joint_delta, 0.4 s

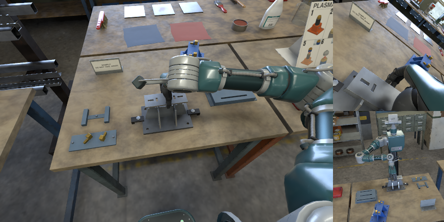R joints 79 48 -83 127 47 -84 79, 492 -78 122, 0 3 -100, 100 0 0, 50, tips 15 14 124, 24 79 125, 6 79 125, -9 40 59, -21 38 54. Torso joints 723. Base. Head -10 54. Camera 126 -16 555, 58 -10 -81, -17 -99 0

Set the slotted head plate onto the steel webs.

R488503495503485503508485t502527495i499486498m499487497r500500500l500500500 B500500500 E500500
